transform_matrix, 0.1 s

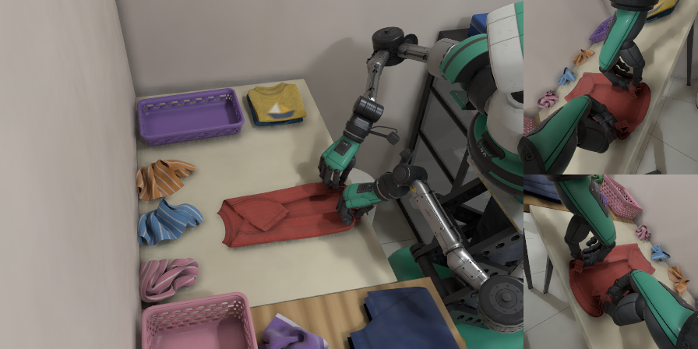R 453 -129 789, -2 0 -100, 86 52 -2, 0, tips 17 44 122, 21 59 125, 4 59 124, -12 55 122, -28 58 110. L 447 -17 787, 1 -1 -100, -85 53 -1, 0, tips 16 -43 121, 21 -58 124, 4 -56 124, -12 -54 122, -28 -57 110. Base. Camera 852 790 1772, -14 -71 -69, -98 19 0
right matrix: -0.516 0.856 -0.022 0.453 0.857 0.516 -0.004 -0.129 0.008 -0.021 -1.000 0.789; gripper: 0.000; thumb: 0.017 0.044 0.122; index: 0.021 0.059 0.125; middle: 0.004 0.059 0.124; ring: -0.012 0.055 0.122; little: -0.028 0.058 0.110
left matrix: -0.533 -0.846 0.006 0.447 -0.846 0.533 -0.014 -0.017 0.009 -0.012 -1.000 0.787; gripper: 0.000; thumb: 0.016 -0.043 0.121; index: 0.021 -0.058 0.124; middle: 0.004 -0.056 0.124; ring: -0.012 -0.054 0.122; little: -0.028 -0.057 0.110
base: 0.000 0.000 0.000

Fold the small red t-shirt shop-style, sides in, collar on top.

right matrix: -0.515 0.856 -0.050 0.456 0.857 0.516 -0.007 -0.130 0.019 -0.046 -0.999 0.803; thumb: 0.017 0.054 0.117; index: 0.021 0.050 0.122; middle: 0.005 0.055 0.123; little: -0.028 0.057 0.110
left matrix: -0.533 -0.846 -0.013 0.450 -0.846 0.533 -0.019 -0.016 0.023 0.001 -1.000 0.803; thumb: 0.017 -0.053 0.117; index: 0.020 -0.050 0.121; middle: 0.004 -0.055 0.123
